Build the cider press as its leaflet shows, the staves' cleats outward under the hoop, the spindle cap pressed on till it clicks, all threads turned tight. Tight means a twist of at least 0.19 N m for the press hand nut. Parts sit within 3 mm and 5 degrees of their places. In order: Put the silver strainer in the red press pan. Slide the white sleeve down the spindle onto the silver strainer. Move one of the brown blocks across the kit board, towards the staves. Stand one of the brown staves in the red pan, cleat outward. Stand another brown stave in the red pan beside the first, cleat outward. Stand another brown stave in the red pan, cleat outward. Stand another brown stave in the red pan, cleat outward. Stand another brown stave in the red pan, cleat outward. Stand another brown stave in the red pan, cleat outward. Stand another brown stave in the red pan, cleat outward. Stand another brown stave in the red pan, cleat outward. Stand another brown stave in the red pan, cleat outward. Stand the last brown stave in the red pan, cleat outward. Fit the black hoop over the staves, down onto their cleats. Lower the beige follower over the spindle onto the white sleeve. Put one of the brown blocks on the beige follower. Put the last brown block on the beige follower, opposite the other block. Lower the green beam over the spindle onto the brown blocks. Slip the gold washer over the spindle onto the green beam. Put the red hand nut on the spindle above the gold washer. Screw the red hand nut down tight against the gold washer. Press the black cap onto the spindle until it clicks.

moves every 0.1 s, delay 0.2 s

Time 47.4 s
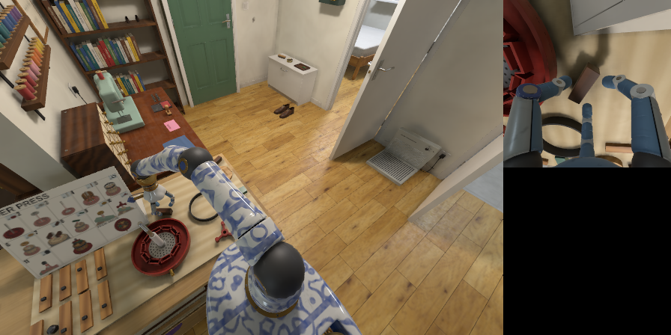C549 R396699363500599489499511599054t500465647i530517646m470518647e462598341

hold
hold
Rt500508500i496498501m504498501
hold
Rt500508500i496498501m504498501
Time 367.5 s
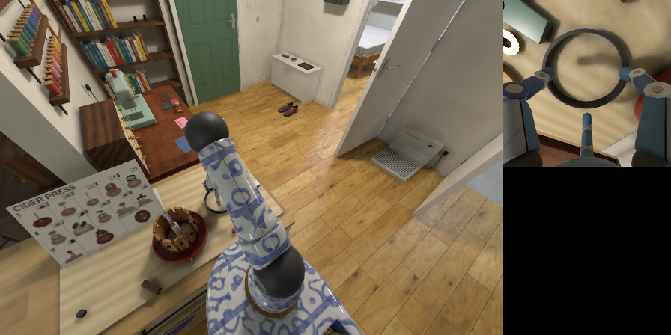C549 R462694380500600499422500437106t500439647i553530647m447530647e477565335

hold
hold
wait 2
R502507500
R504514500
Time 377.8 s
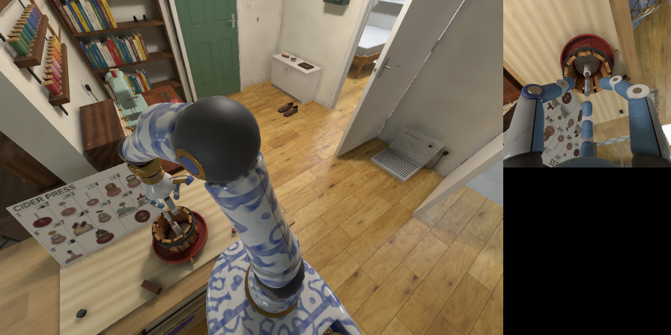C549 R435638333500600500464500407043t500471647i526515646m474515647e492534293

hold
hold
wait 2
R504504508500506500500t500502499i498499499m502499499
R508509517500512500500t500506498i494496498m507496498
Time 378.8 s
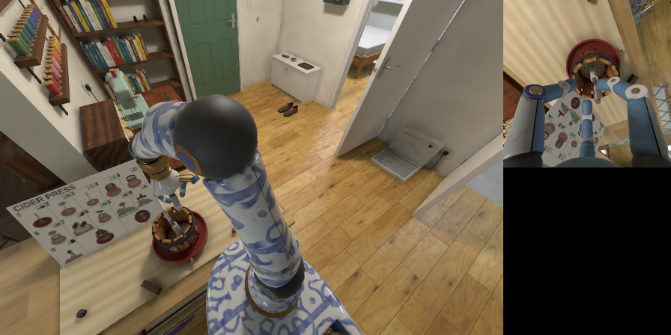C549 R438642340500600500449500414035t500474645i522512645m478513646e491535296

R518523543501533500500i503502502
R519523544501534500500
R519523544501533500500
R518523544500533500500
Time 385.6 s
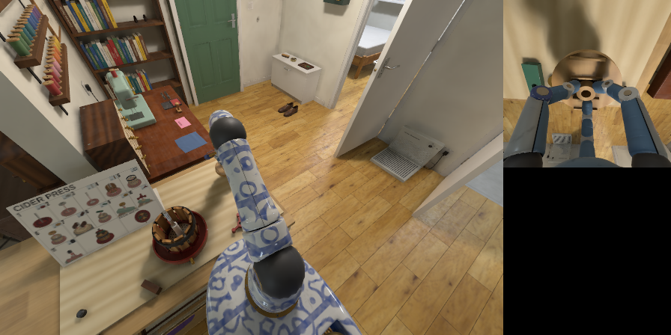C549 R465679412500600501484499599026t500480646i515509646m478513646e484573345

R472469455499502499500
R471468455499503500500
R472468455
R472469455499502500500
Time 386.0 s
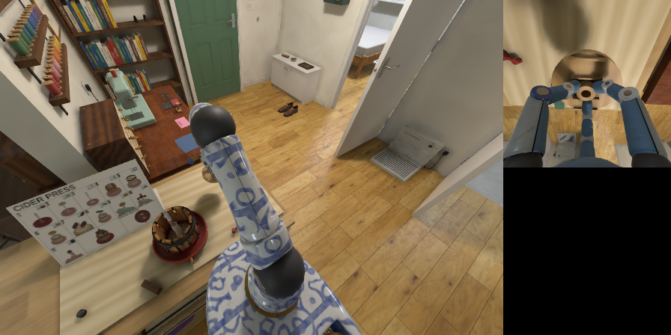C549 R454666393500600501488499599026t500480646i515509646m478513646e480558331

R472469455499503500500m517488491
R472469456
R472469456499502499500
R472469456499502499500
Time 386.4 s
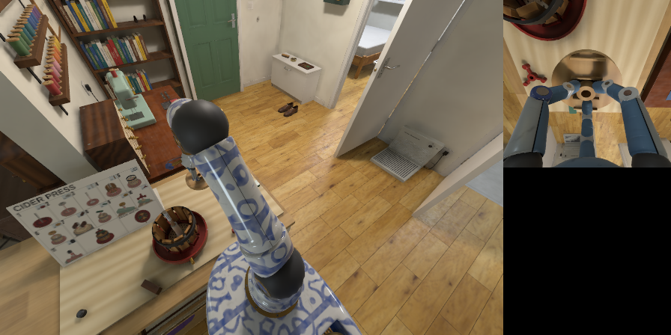C549 R442653374500600501491499600026t500480646i515509646m478513646e479547316

R473470457499502500500
R476473461500502500500
R481479471500502500500i485488491m517488491
R486486480
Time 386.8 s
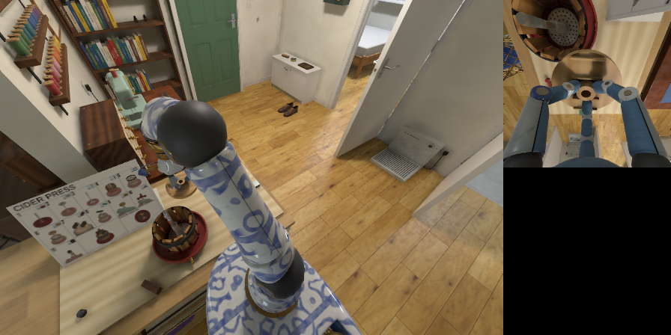C549 R431641357500600501494499600026t500480646i515509646m478512646e481541304

R493493490
R498497497499500500500
hold
hold
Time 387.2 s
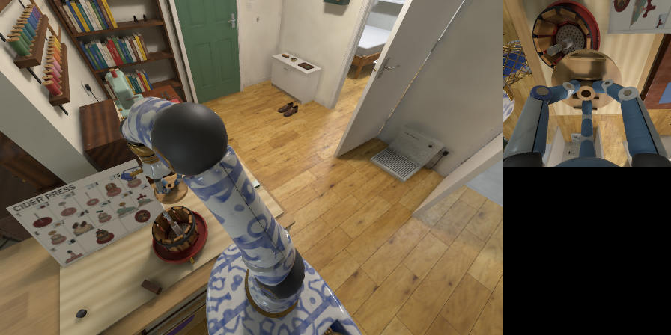C549 R428637351500600501495499600026t500480646i515509646m478512646e481540301

hold
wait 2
R499500491500500499500
R497500482500500498500
R496499475501499497500
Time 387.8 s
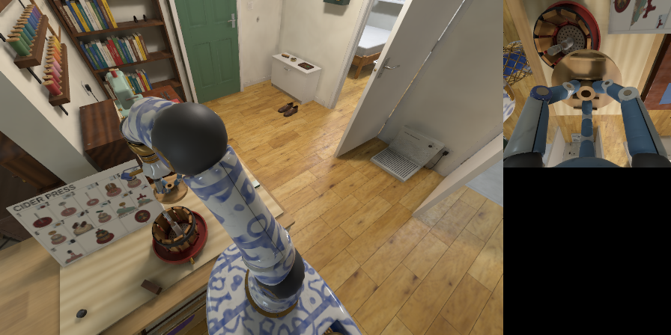C549 R428637351500600501495499600026t500480646i515509646m478512646e481540300

R496500472501499497500i485488491m516487491
R495500470500500497500
R495500471500500496500
R496502476
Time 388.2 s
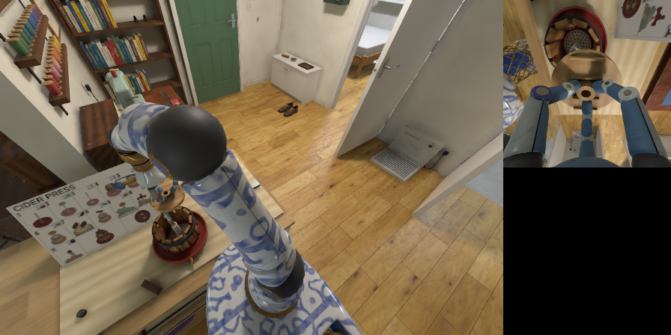C549 R426638341504600502494498600026t500480646i515509646m478512646e482538295

R498504483500499498500
R499507491
R500510497
R500510500
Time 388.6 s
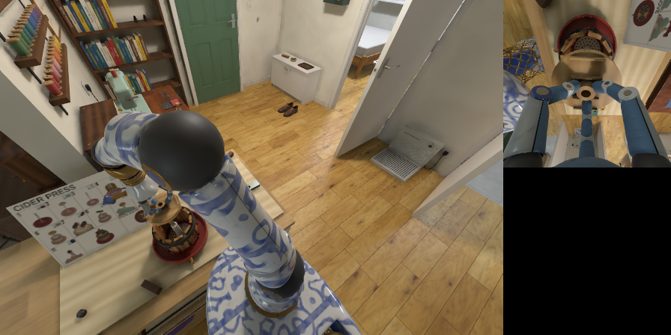C549 R425639332508600502493498600026t500480646i515509646m478512646e481538293

R500507500
R500504500
R500501500i486488491m516486490
hold
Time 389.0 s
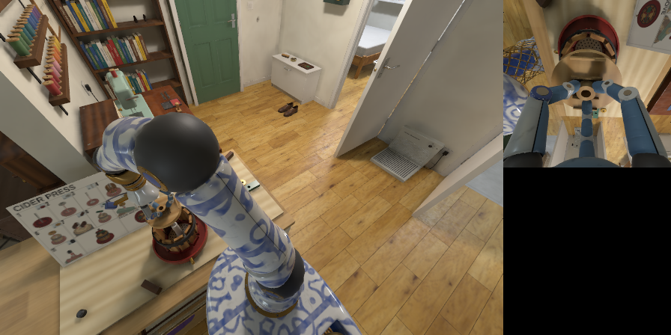C549 R425643331508600502493498600026t500480646i515509646m478512646e479539294

hold
R500511500
R500524500
R500536500
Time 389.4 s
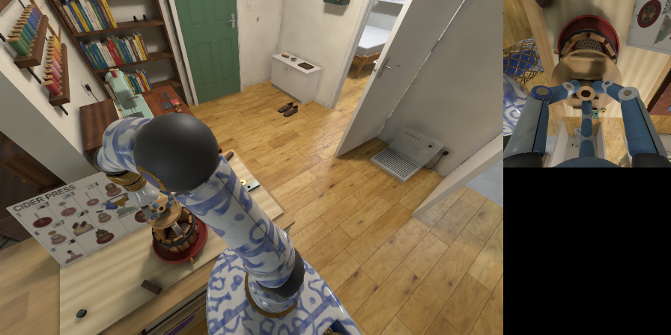C549 R424645332508600502493498600026t500480646i515509646m478512646e478540294

R500542500
R500540499i487487491m517488490
R500534499
R500524499
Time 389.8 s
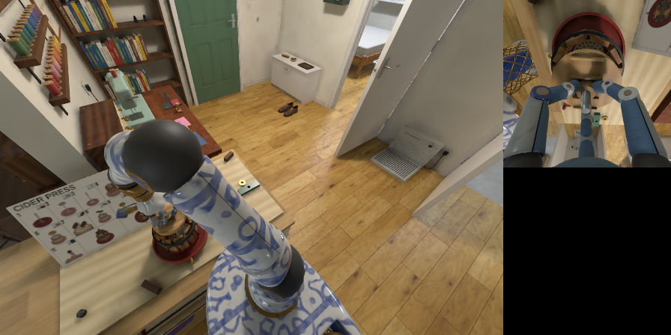C549 R425661331509600502493499600026t500480646i515509646m478511646e471545297

R500516499
R500508499
hold
Rm517489491
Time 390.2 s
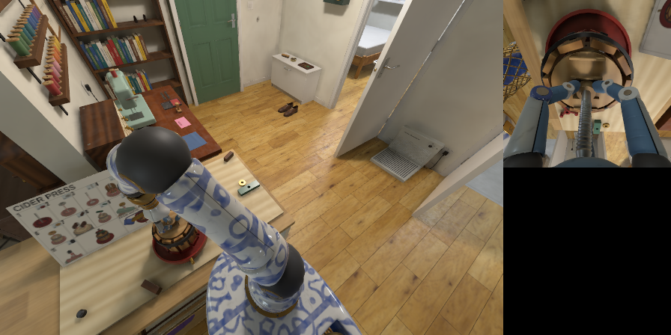C549 R425668331509600502493498600025t500480646i515509646m478511646e467548299

hold
R500500500
hold
hold
hold
R500500500
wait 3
Rm518490491
Rt500516492i487487492
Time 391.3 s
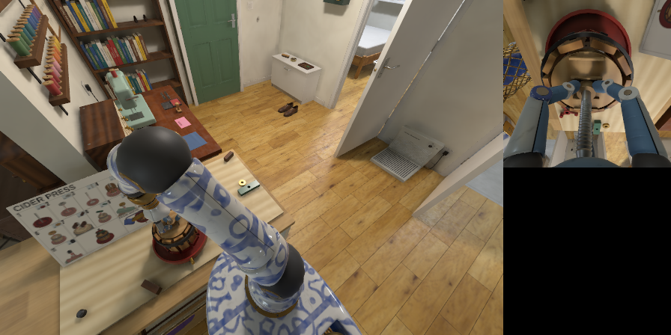C549 R425668332508600502493498600026t500480646i515508646m478511646e467548299

hold
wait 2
Rt500509497i492492496m510494496
Rt500501500i499499500m501499500
Rt500499500i501500500m499500500
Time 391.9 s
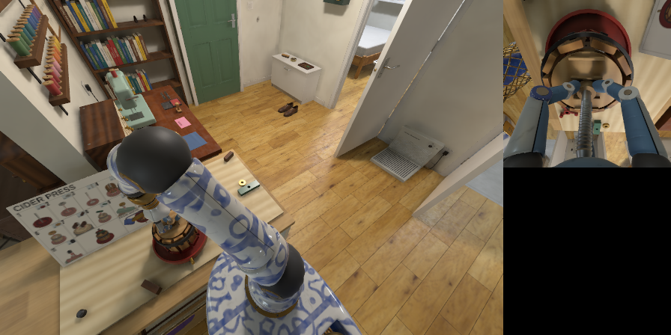C549 R425668332508600502493498600026t500480647i516509647m478512646e467548299

Rt500499500i501501500m498501500
Rt500498499i502501499
Rt500498500i502501500m497502500
Rt500491500i509505500m493505500
Rt500488500i512507500m491506500
Rm493504500
Rt500492500i509505500m498502500
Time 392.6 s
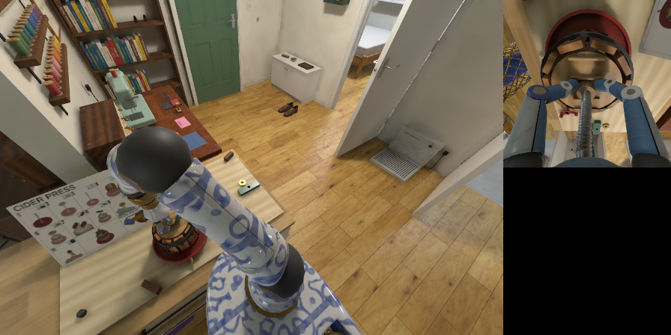C549 R425668332508600502493498600039t500473646i522512646m473515646e467548299

Rt500495500i507503500m501500500
Rt500499500i503501500
R500495500i500500501
R500486500t500502500
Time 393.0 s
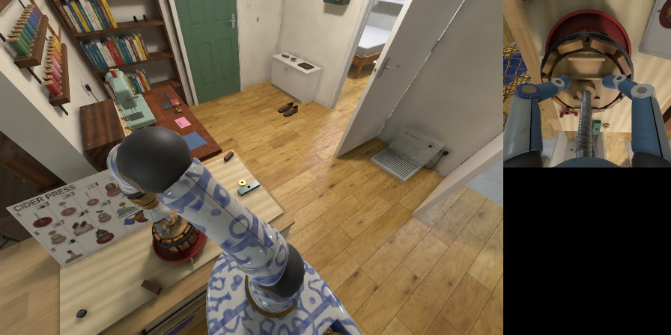C549 R425668332508600502493498600056t500464646i531518646m469518646e467548299

R500473500500501500500i498499500
R500457500500503500500
R500447499500504501500
R500443497500505501500
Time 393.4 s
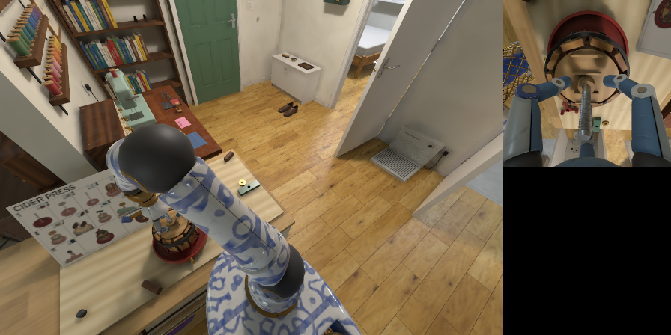C549 R425662331508600502494498600055t500465646i531518647m470517646e470545297

R499446491500506500500
R496458482500506500500
R491471470500505500500
R487484457499505500500
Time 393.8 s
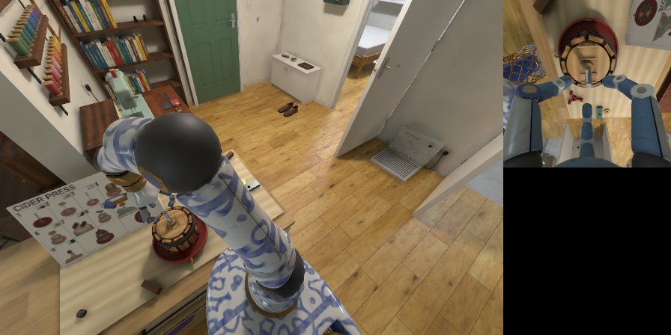C549 R424640330506600502501498600054t500465646i530517646m470517646e481538292

R484492447499506501500
R483499443500506501500
R483506442500506501500
R484515445499506501500
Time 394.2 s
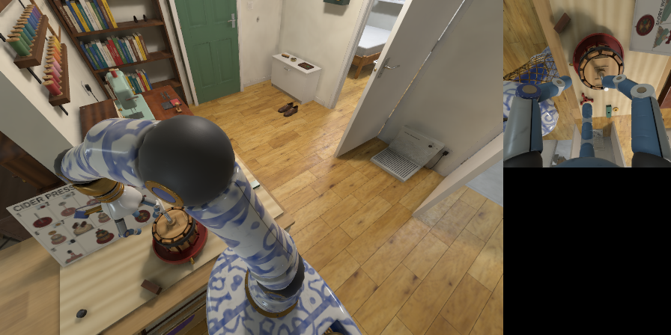C549 R418631310505600501510498600054t500465646i530517646m470517646e485535284

R486526452499506502500
R489538463499506502500
R493549475499506502500
R496557486499506502500
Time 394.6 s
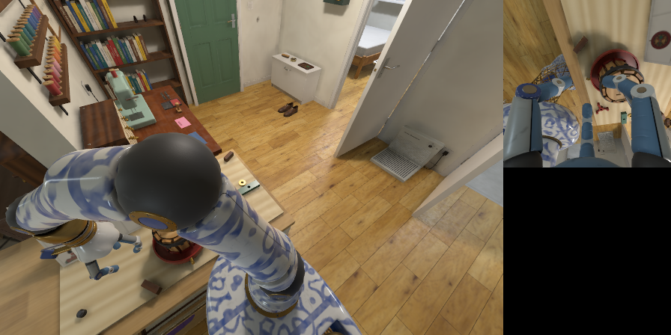C549 R412640288504600501519498598054t500465646i530517646m470517646e479538279

R498561494499506502500
R500563499499506502500
R500561501500506502500
R501558502500505502500
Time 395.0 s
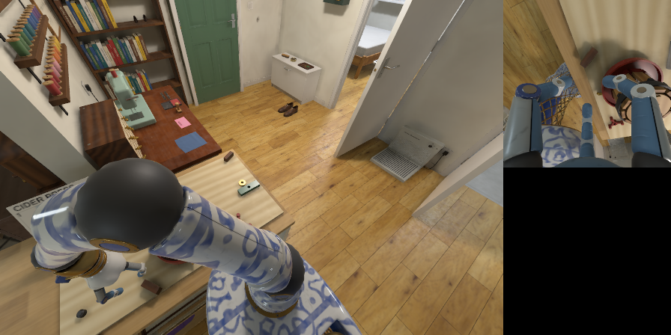C549 R410660283503600500526499596054t500465646i530517646m470517646e469544278

R501551502499504502500
R501538502499503502500
R500523502500502502500
R500510501
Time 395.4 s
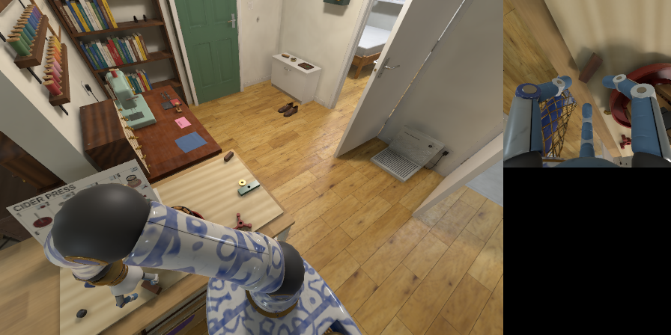C549 R410686283501600500534500594054t500465646i530517646m470517646e454557278

hold
hold
hold
hold
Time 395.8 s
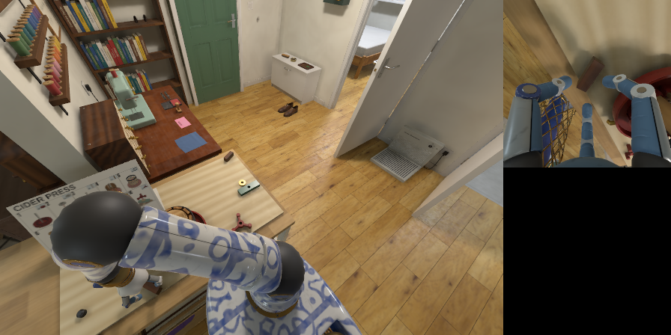C549 R410691283500600500535500594054t500465646i530517646m470517646e452558278

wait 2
R498505505500501499500
R497512510
R497518509500501500500
R499521504
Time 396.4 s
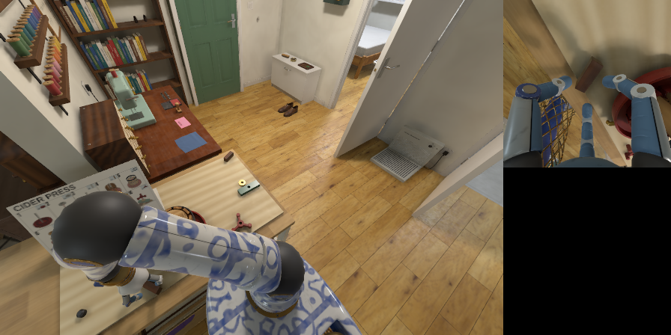C549 R409693285501600500536500593054t500465646i530517646m470517646e451561279

R500521500
R500518499
R500510500
R501503500
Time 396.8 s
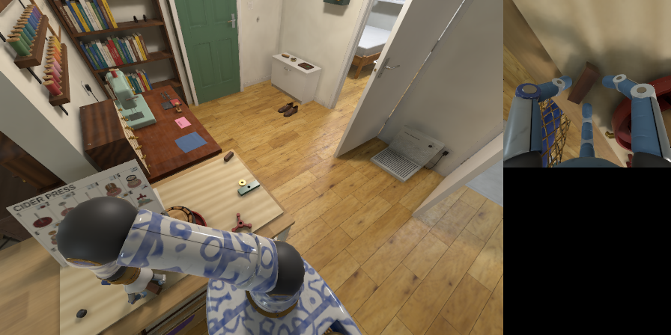C549 R409701286501600500536500593054t500465646i530517646m470517646e446567280

R501500500
hold
Rt500507501i495497501m505497501
Ri496498501m504498501
Rt500508500i496498501m504498501
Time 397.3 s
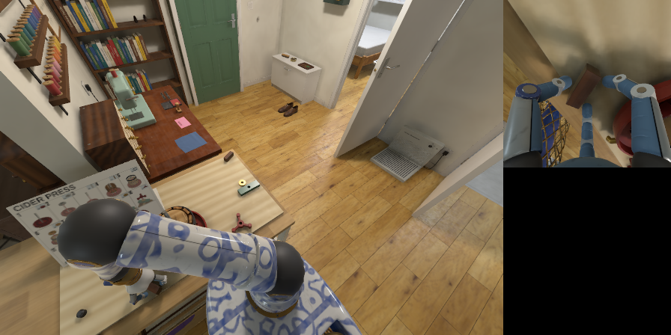C549 R409702286500600500536500593053t500465646i530517646m470517646e446567280

Rt500507500i495497501m505497501
Ri495497500m505497500
Rt500504500i494496500m506496500
Rt500503499i493496499m507496499
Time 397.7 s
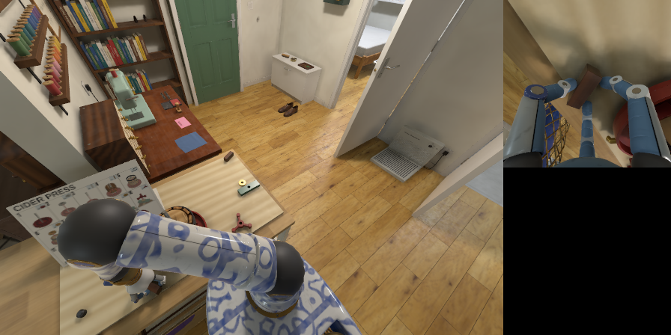C549 R409702286500600500536500593038t500475647i525514648m476514648e446567280

Rt500504498i493496498m507495498
Rt500506498i496496499m504496499
Rt500507497i500497500m500497500
Rt500509496i502497500m498497500
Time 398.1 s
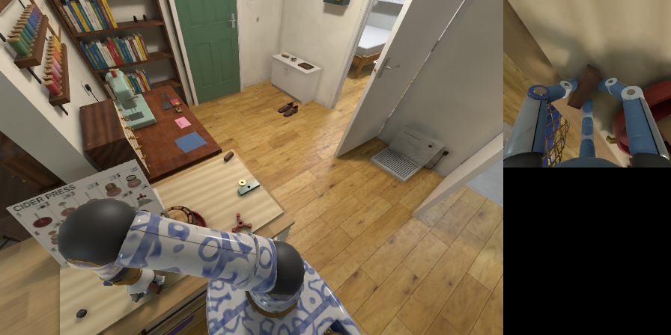C549 R409702286500600500536500593031t500476647i519512648m481512648e446567280

Rt500510496i502497500m498497500
hold
R500498500
R500489500
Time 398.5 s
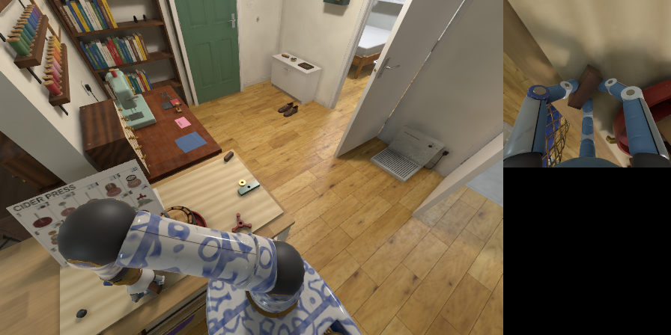C549 R409702286500600500536500593030t500477646i520513648m481513648e446567280

R500477501500501500500
R501465506500503500500
R501457513500507500500
R502452524500512499500
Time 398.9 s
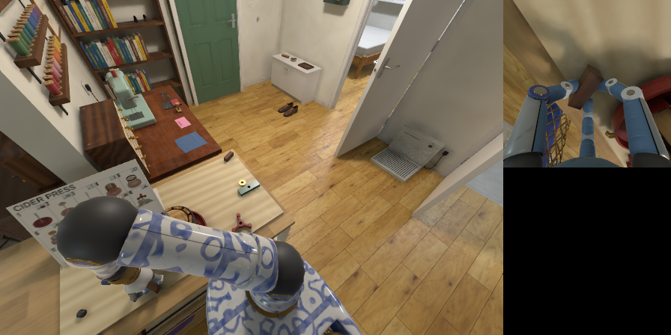C549 R409696286500600500537500593030t500477646i520513648m481513648e450561280

R502450532500517499500
R502449537500519499500
R503449537500520500500
R503452536500519500500
